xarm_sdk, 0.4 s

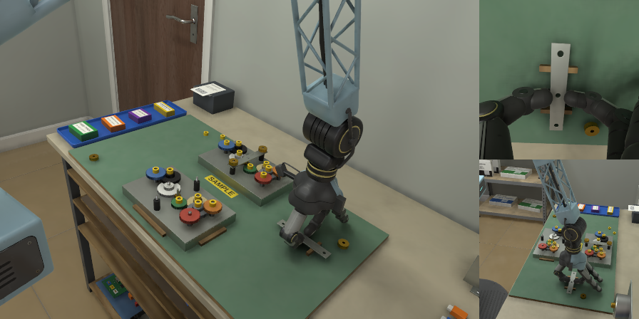R 649 -247 25, 0 0 -100, 98 -18 0, 14, tips 0 -21 158, 30 121 161, 0 17 160, -30 122 159. Camera 47 -420 596, 72 44 -54, 57 -82 10
arm.set_servo_cartesian([649.4, -247.2, 24.5, 179.8, -0.1, 79.4])
arm.set_gripper_position(79)
arm.move_thumb(0.0, -20.7, 157.9)
arm.move_index(30.3, 120.7, 160.5)
arm.move_middle(0.0, 16.7, 160.0)
arm.move_ring(-30.3, 122.0, 159.5)

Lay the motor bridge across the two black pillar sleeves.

arm.set_servo_cartesian([645.6, -239.3, 61.8, 179.8, -0.1, 82.1])
arm.set_gripper_position(0)
arm.move_thumb(0.0, -17.8, 156.7)
arm.move_index(30.3, 124.8, 156.6)
arm.move_middle(0.0, 11.7, 158.0)
arm.move_ring(-30.3, 125.2, 156.4)
